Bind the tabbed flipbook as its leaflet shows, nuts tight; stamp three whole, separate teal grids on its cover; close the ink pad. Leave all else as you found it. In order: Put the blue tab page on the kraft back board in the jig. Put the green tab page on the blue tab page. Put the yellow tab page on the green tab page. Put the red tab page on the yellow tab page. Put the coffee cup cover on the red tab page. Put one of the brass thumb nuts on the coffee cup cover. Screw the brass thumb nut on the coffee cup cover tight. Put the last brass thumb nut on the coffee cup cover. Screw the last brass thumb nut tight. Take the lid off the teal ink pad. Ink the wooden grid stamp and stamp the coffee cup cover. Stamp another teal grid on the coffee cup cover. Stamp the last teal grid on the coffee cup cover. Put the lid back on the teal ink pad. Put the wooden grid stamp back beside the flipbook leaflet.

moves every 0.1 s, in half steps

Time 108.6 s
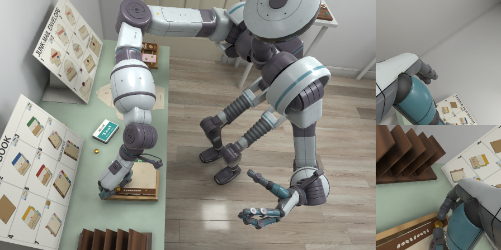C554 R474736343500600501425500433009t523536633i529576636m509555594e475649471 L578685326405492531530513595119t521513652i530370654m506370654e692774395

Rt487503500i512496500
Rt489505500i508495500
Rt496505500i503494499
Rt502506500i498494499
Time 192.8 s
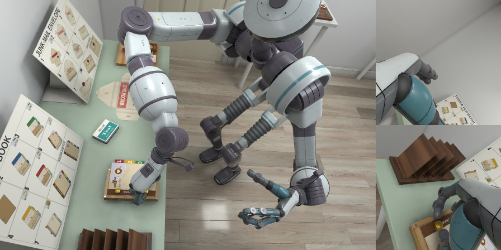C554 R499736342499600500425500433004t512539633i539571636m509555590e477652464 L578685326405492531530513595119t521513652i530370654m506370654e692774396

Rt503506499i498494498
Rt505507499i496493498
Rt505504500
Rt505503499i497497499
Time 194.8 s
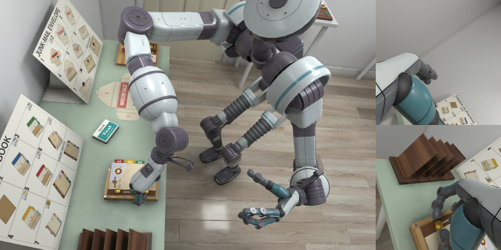C554 R499736342499600500425500433002t511540633i539571635m509555590e477652464 L578685326405492531530513595119t521513652i530370654m506370654e692774396

Rt505507499i496493498
Rt505505499i496495498
Rt504503499
Rt505502499i497497498
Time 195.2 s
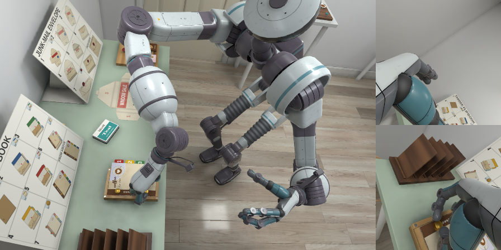C554 R499735342499600500425500433000t514544633i537567635m509555590e477652464 L578685326405492531530513595119t521513652i530370654m506370654e692774396

Rt506502499i496498498
Rt507502498i495498498
Rt507502498i494498498
Rt508502498i495497498
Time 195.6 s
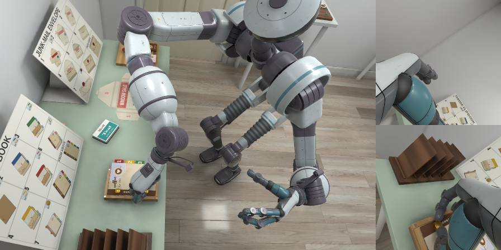C554 R499735342499600500425500434002t519541633i532570636m509555590e477652464 L578685326405492531530513595119t521513652i530370654m506370654e692774396

Ri496497498
Rt506504499
Rt503499500i498501500
Rt502497500i499503500
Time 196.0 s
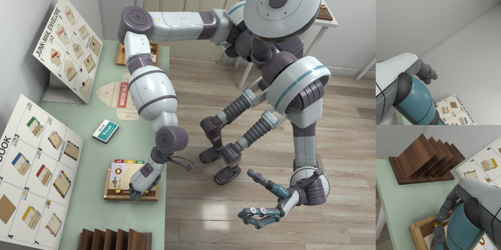C554 R499735342499600500425500434003t524539633i527571636m509555590e477652464 L577685326405492531530513595119t521513652i530370654m506370654e692774396

Rt502496500i499505500
Rt499497500i501504499
Rt494499500i506501499
Rt488502500i510497500
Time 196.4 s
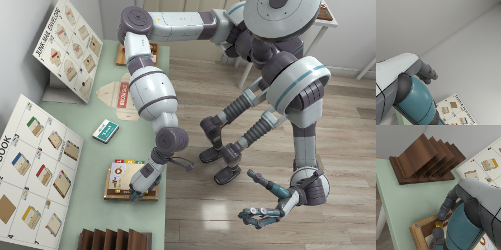C554 R499736342499600500425500433009t525536633i527576635m509555590e477652464 L578685326405492531530513595119t521513652i530370654m506370654e692774396

Rt487504500i511495500
Rt492505500i506495500
Rt498506500i501494499
Rt503507500i497493499
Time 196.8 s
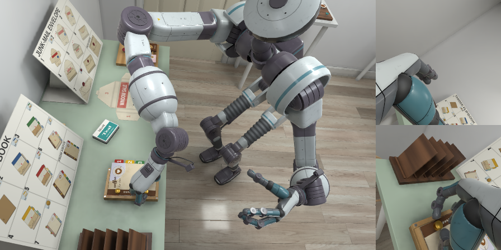C554 R499736342499600500425500433001t511541633i539570635m509555590e477652464 L578685326405492531530513595119t521513652i530370654m506370654e692774396

Rt505507499i496493498
Rt505503499i497496499
Rt505502499i497498499
Rt506501499i496498498
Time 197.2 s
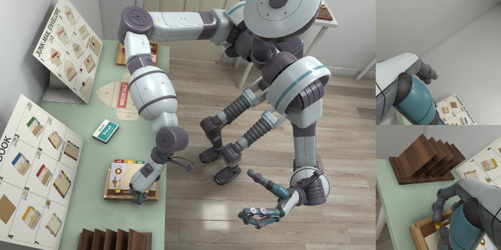C554 R499735342499600500425500434000t514543633i536567636m509555590e477652464 L578685326405492531530513595119t521513652i530370654m506370654e692774396

Rt506501499i495498498
Rt507502498i495498498
Rt507502498i495498498
Rt508503498i496497498
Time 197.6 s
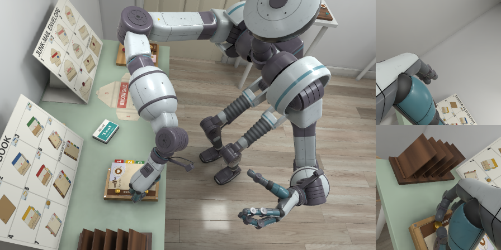C554 R499735342499600500425500434002t519540633i530570636m509555590e477652464 L578685326405492531530513595119t521513652i530370654m506370654e692774396

Rt507503498i497497498
Rt506504498
Rt502498500i499502500
Rt502497500i500505500
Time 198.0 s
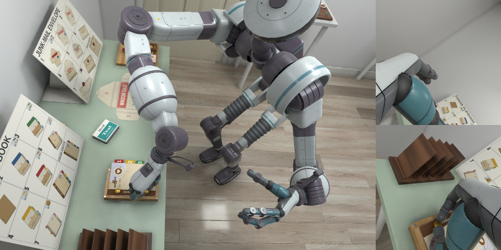C554 R499735342499600500425500434004t525539633i527571636m509555590e477652464 L577685326405492531530513595119t521513652i530370654m506370654e692774396

Rt500496500
Rt496498500i504503500
Rt490500500i509499499
Rt487503500i511495499
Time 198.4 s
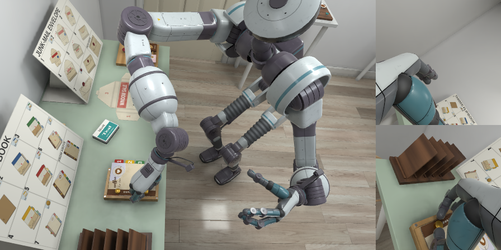C554 R499736342499600500425500433009t521536633i531576636m509555590e477652464 L578685326405492531530513595119t521513652i530370654m506370654e692774396

Rt490505500i508494500
Rt496505500i503494500
Rt501506499i498494499
Rt505507499i496494498
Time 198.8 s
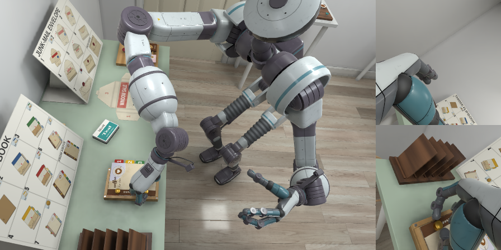C554 R499736342499600500425500433000t512542633i538568635m509555590e477652464 L578685326405492531530513595119t521513652i530370654m506370654e692774396

Rt505505500i496495499
Rt505503500i497497499
Rt505502499i496497498
Rt506502498i496498497
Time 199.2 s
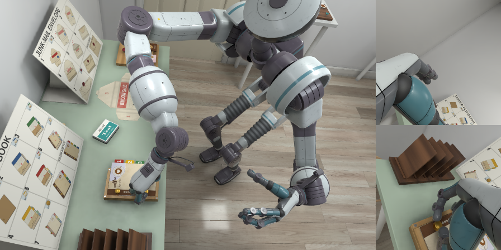C554 R499735342499600500425500434000t515543634i536568636m509555590e477652464 L578685326405492531530513595119t521513652i530370654m506370654e692774396

Rt507502498i495498498
Rt508502498i495498498
Rt508503498i495497498
Rt507503498
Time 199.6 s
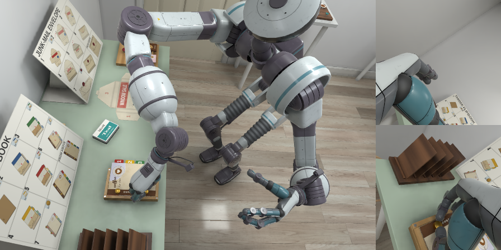C554 R499735342499600500425500434003t521540633i529571636m509555590e477652464 L577685326405492531530513595119t521513652i530370654m506370654e692774396

Rt506504498
Rt503499500i499501500
Rt502497500i499504499
Rt501496500i499505499
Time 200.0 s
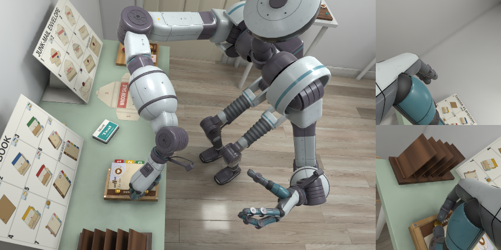C554 R499735342499600500425500433005t525539633i527573636m509555590e477652464 L578685326405492531530513595119t521513652i530370654m506370654e692774396

Rt498497500i502503499
Rt492499500i507500500
Rt487502500i511497500
Rt487504500i510495500
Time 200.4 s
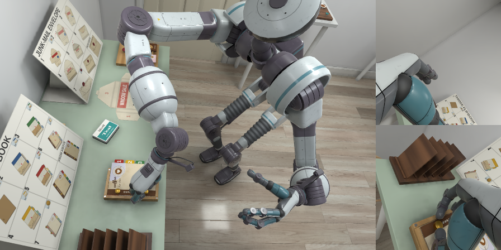C554 R499736342499600500425500433008t518537633i534574635m509555590e477652464 L578685326405492531530513595119t521513652i530370654m506370654e692774396

Rt493505500i505495500
Rt500506500i500494500
Rt504507500i496493499
Rt505507499i496494498
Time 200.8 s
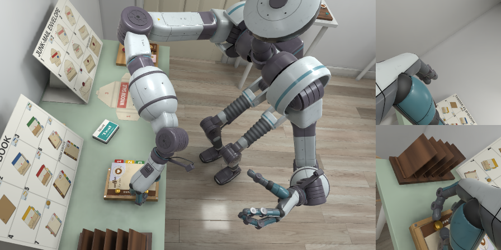C554 R499736342499600500425500433000t513543633i537567635m509555590e477652464 L578685326405492531530513595119t521513652i530370654m506370654e692774396

Rt505503499
Ri497497498
Rt506502499i496498498
Rt507502499i495498498
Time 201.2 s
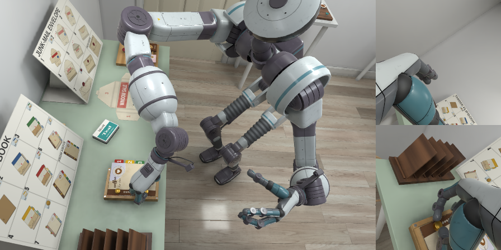C554 R499735342499600500425500434000t515542633i536568636m509555590e477652464 L577685326405492531530513595119t521513652i530370654m506370654e692774396

Rt508502499i495498498
Rt508502498i495497498
Rt507503498i495497498
Rt506503498
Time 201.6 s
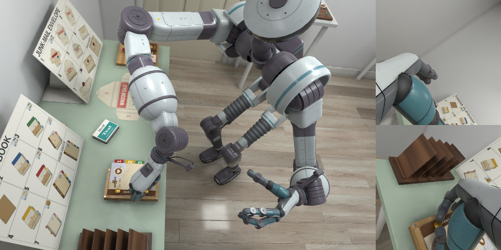C554 R499735342499600500425500434002t521540633i530570636m509555590e477652464 L577685326405492531530513595119t521513652i530370654m506370654e692774396

hold
Rt502498500i500503500
Rt502496500i500505500
Rt500496500i500505499
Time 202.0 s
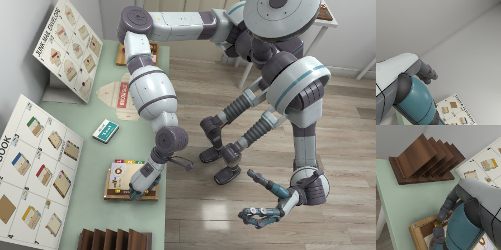C554 R499735342499600500425500433006t525538633i527573636m509555590e477652464 L578685326405492531530513595119t521513652i530370654m506370654e692774396

Rt494498500i504502499
Rt489501500i510498500
Rt487504500i512495500
Rt491505500i507495500
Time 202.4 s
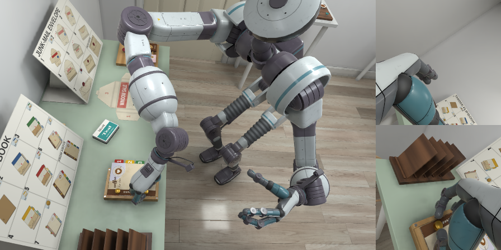C554 R499736342499600500425500433006t515537633i537573636m509555590e477652464 L578685326405492531530513595119t521513652i530370654m506370654e692774396

Rt497506500i501494500
Rt503506500i497494499
Rt505507499i496493498
Rt505504499
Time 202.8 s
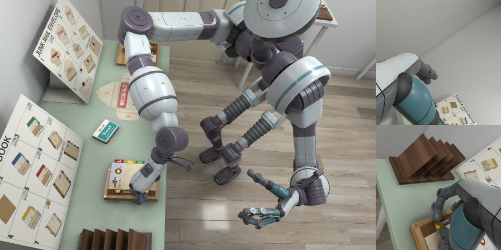C554 R499735342499600500425500434000t513544633i537567635m509555590e477652464 L578685326405492531530513595119t521513652i530370654m506370654e692774396

Ri497497499
Rt505502499i496498498
Rt506501498
Rt507501498i495498498
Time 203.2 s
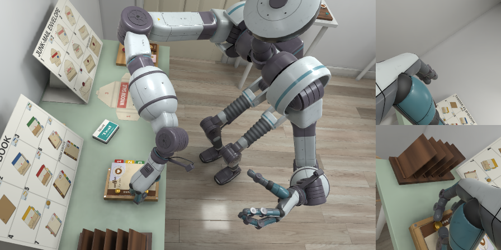C554 R499735342499600500425500434000t516542634i534568636m509555590e477652464 L578685326405492531530513595119t521513652i530370654m506370654e692774396

Rt508502498i495498498
Rt508503498i495498498
Rt507503498i497497498
Rt506504498
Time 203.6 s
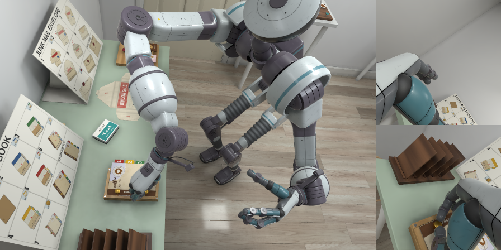C554 R499735342499600500425500434003t523540633i528571636m509555590e477652464 L577685326405492531530513595119t521513652i530370654m506370654e692774396

Rt503498500i499501500
Rt502497500i499504500
Rt501496500i499505499
Rt497498500i503503499
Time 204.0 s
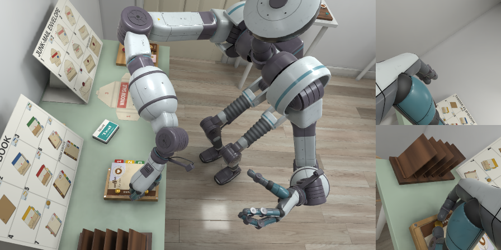C554 R499736342499600500425500433007t526537633i527574635m509555590e477652464 L578685326405492531530513595119t521513652i530370654m506370654e692774396

Rt491500500i508500500
Rt487503500i511496500
Rt488504500i509495500
Rt494505500i504495500
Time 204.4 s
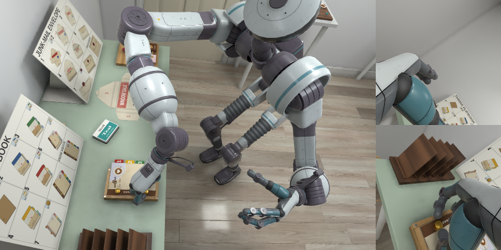C554 R499736342499600500425500433005t513539633i538572635m509555590e477652464 L578685326405492531530513595119t521513652i530370654m506370654e692774396

Rt501506500i499494499
Rt505507499i496493498
Rt505505500
Rt504503499i497497499
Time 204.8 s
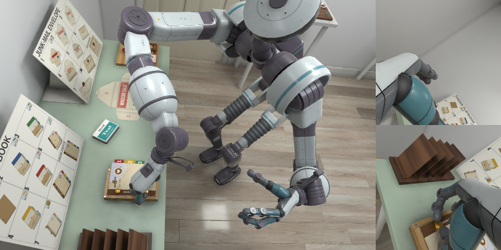C554 R499735342499600500425500434000t513543633i537567635m509555590e477652464 L578685326405492531530513595119t521513652i530370654m506370654e692774396

Rt505502499i497497499
Rt506502498i496498498
Rt507502498i495498498
Rt508502498i495498498
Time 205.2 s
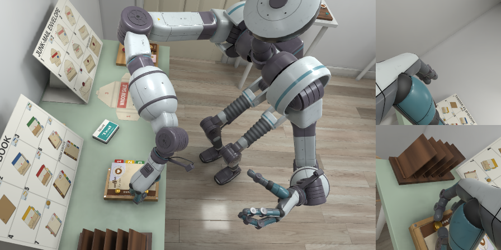C554 R499735342499600500425500434001t517541634i533569636m509555590e477652464 L578685326405492531530513595119t521513652i530370654m506370654e692774396

Rt508503498i495497498
Rt507504498i496497498
Rt506504498
Rt503499500i499501500
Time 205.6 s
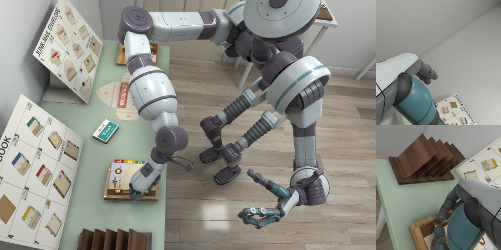C554 R499735342499600500425500434003t524540633i527571636m509555590e477652464 L578685326405492531530513595119t521513652i530370654m506370654e692774396

Rt502497500i500503500
Rt501496500i499505500
Rt499497500i501504499
Rt493499500i505501499
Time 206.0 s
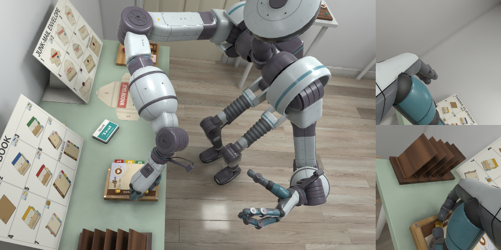C554 R499736342499600500425500433009t525536633i527575635m509555590e477652464 L578685326405492531530513595119t521513652i530370654m506370654e692774396

Rt488501500i510497500
Rt487504500i511495500
Rt492505500i506495500
Rt499506500i501494499
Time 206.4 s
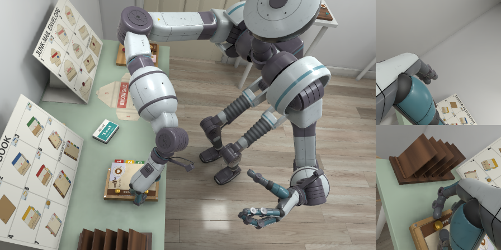C554 R499736342499600500425500433003t511539633i539571635m509555590e477652464 L578685326405492531530513595119t521513652i530370654m506370654e692774396

Rt504507500i497493499
Rt505507499i496493498
Rt504503499i497496499
Rt505502499
